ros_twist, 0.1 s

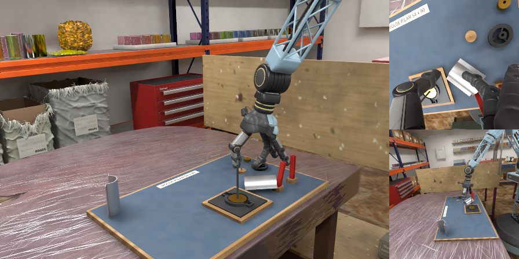R 743 74 103, 22 8 -97, -44 -88 -17, 50, tips 0 -44 176, 30 121 161, 0 29 178, -30 125 157. Base. Camera 201 962 523, 63 -72 -29, -76 -65 -3

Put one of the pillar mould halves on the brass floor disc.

twist: {linear: {x: 0.009, y: 0.013, z: -0.013}, angular: {x: -0.25, y: 0.59, z: -0.39}}
gripper: {position: 0.035}
thumb: {thumb_x: 0.000, thumb_y: 0.037, thumb_z: 0.000}
index: {index_x: 0.000, index_y: 0.000, index_z: 0.000}
middle: {middle_x: 0.000, middle_y: 0.000, middle_z: 0.000}
ring: {ring_x: 0.000, ring_y: 0.000, ring_z: 0.000}
cmd_vel: {linear: {x: 0.000, y: 0.000}, angular: {z: 0.00}}
